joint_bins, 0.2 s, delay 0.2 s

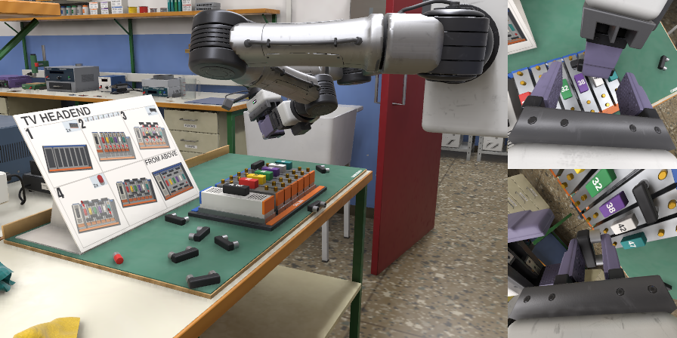R joints 78 26 -83 88 109 -91 1, 492 -61 184, -44 24 -87, 76 -42 -50, 25. L joints 92 20 -113 127 16 -72 102, 458 -36 203, 74 -41 -53, -48 -88 1, 75. Torso joints 407. Base. Camera -74 1098 417, 46 -85 -25, -88 -47 -1

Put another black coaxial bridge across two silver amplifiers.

128 128 128 128 128 128 128 41 125 126 128 122 126 131 127 203 128 128 128 128
